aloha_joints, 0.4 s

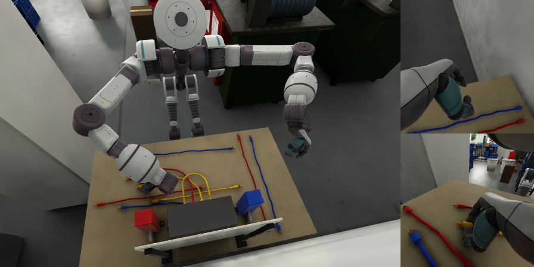R joints 129 34 -127 92 -80 105 48, 669 -325 1, 14 -49 -86, -96 -28 1, 1, tips 24 41 132, 27 71 135, 9 54 89. L joints 147 76 -114 112 -110 79 -37, 732 474 201, 49 -36 -80, 0 -91 41, 16, tips 24 -32 134, 25 -84 135, 9 -55 93. Torso joints 390. Base. Camera 1073 -98 1069, -54 13 -83, 19 98 3
[2.558, 1.320, -1.993, 1.954, -1.925, 1.381, -0.643, 0.14, 0.024, -0.032, 0.134, 0.025, -0.084, 0.135, 0.009, -0.055, 0.093, 2.253, 0.585, -2.209, 1.607, -1.395, 1.830, 0.834, 0.01, 0.024, 0.041, 0.132, 0.027, 0.071, 0.135, 0.009, 0.054, 0.089, 0.390, 0.000, 0.000, 0.000]

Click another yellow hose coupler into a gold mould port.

[2.558, 1.320, -1.993, 1.955, -1.925, 1.382, -0.643, 0.14, 0.024, -0.032, 0.134, 0.025, -0.084, 0.135, 0.009, -0.054, 0.093, 2.308, 0.583, -2.205, 1.652, -1.387, 1.848, 0.814, 0.00, 0.027, 0.061, 0.123, 0.031, 0.052, 0.125, 0.009, 0.054, 0.083, 0.389, 0.000, 0.000, 0.000]
